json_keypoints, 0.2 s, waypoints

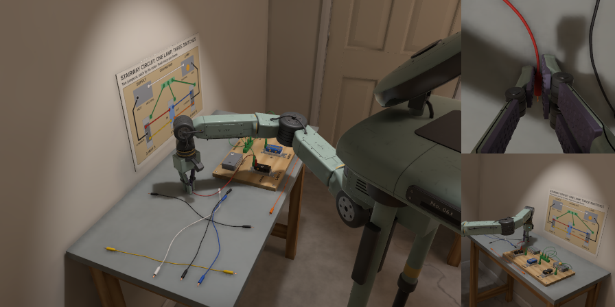R 765 245 17, 0 0 -100, -9 100 0, 7. Base. Camera -180 715 823, 69 -48 -54, -58 -81 -2
{"arm": {"points": [764.5, 244.4, 137.0, 766.0, 231.1, 16.9, 763.4, 258.3, 17.0]}, "base": [0.0, 0.0, 0.000]}

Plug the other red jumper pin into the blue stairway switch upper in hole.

{"arm": {"points": [764.6, 244.6, 137.0, 765.7, 234.6, 17.0, 763.8, 254.7, 17.0]}}
